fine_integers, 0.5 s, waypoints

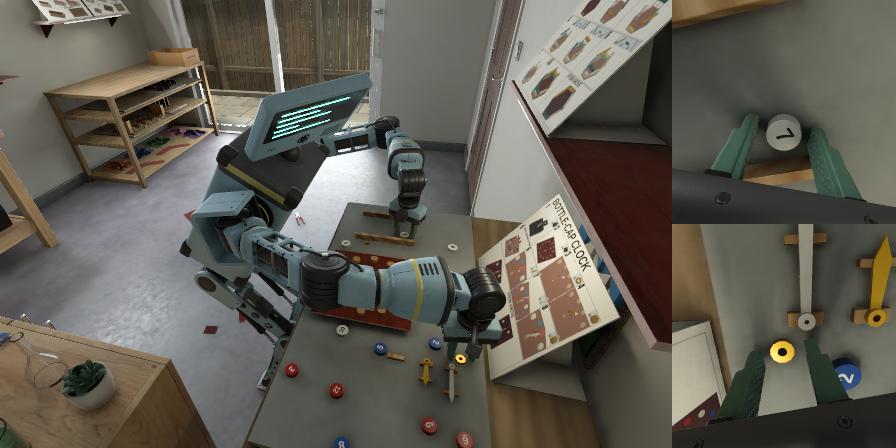R 663 -379 886, -1 -1 -100, -99 -16 1, 37. L 500 60 879, -1 1 -100, 90 -44 -1, 46. Base. Camera 513 -904 1606, -21 78 -59, 97 24 -3
66305,-37916,88575,23800,-20295,-51,3725,49960,6043,87910,-26560,-16596,20,4639,0,0,0

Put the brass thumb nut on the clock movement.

66368,-37874,87954,23792,-20294,-7,1525,49951,6011,87959,-26539,-16585,54,4639,-8,19,1
